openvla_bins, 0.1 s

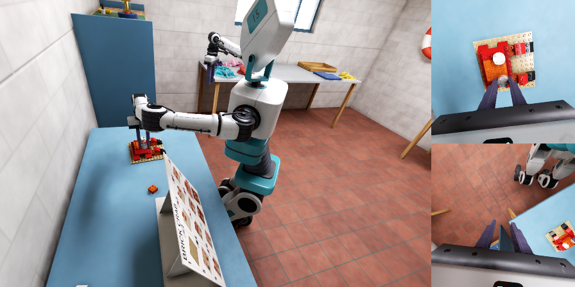R -38 -404 1346, -12 81 58, -38 50 -78, 42. L -389 4 1120, -12 81 58, 91 -13 38, 30. Base. Camera 1533, 12 -81 -58

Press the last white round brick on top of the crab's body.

128 128 128 128 128 128 83 130 130 128 128 128 128 0 128 128 128
